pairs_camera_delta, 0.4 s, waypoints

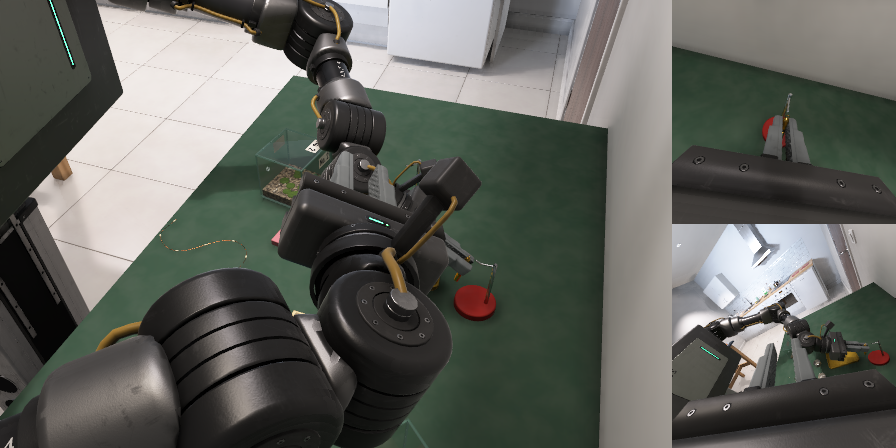R 21 -42 481, 2 -56 83, 92 34 20, 22. L 187 57 829, 80 59 14, -35 64 -68, 7. Camera 694, -2 -73 -68

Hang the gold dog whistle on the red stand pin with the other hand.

R: position x=+0 y=+0 z=+0 | L: position x=+3 y=+2 z=-1 rotation rx=+0.0 ry=+0.0 rz=+0.1 grip=-7
